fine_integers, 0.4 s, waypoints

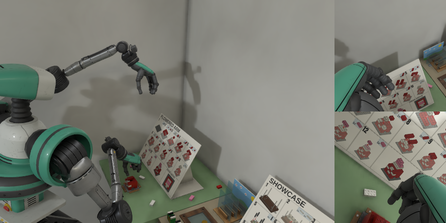R 452 -155 82, 5 -1 -100, 87 -49 5, 26, tips 15 18 125, 15 74 125, 6 44 70, -10 41 62, -22 40 55. L 509 -197 500, -27 -22 -94, -82 57 10, 45, tips 15 -17 124, 21 -77 125, 4 -77 125, -13 -77 122, -28 -80 109. Base. Camera -427 -862 878, 79 47 -38, 52 -85 3
45179,-15505,8169,26821,15733,660,2633,1538,1792,12471,1533,7416,12536,627,4433,7009,-994,4057,6247,-2188,3989,5538,50943,-19711,49962,13142,-24570,958,4488,1523,-1706,12425,2081,-7710,12495,369,-7679,12503,-1287,-7738,12168,-2793,-7965,10936,0,0,0

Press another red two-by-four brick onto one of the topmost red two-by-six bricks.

46166,-16090,8666,26389,15492,965,2523,1539,1882,12472,1536,7430,12535,627,4350,7344,-992,4067,6645,-2183,3969,5898,50946,-19716,49950,13142,-24568,956,4508,1508,-1717,12425,2079,-7759,12482,370,-7666,12492,-1291,-7742,12164,-2804,-7927,10933,-11,4,0
